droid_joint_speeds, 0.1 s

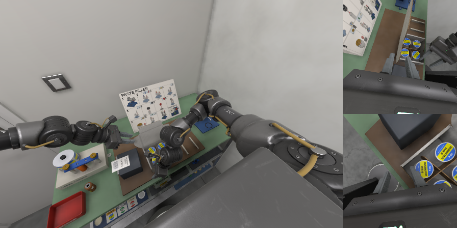R joints 70 24 -109 127 -53 -44 -66, 353 -62 67, 19 38 -91, 89 -45 0, 54. L joints 95 23 -120 103 -18 7 -98, 511 -7 198, 1 -69 -72, -100 -2 1, 30. Torso joints 862. Base. Camera 122 -39 710, 62 -33 -71, -47 -88 0

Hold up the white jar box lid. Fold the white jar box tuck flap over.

[-0.03, 0.09, 0.02, -0.07, 0.10, 0.06, -0.19, 0.51, 0.00, -0.01, 0.00, -0.01, 0.00, 0.00, 0.01, 0.72, 0.000, 0.000, 0.000, 0.00]
